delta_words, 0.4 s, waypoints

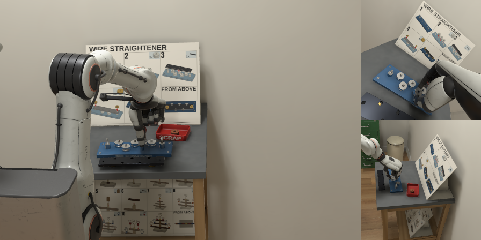R -167 934 1756, -1 100 0, 5 0 100, 12, tips 21 43 176, 22 89 178, 9 64 89, -14 61 79, -31 60 72. Camera 994, -2 45 90, 100 4 0

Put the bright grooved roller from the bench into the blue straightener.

R left 1 down 9 near 1 close 12t502513497i502488497m500500500r500500500l501500500
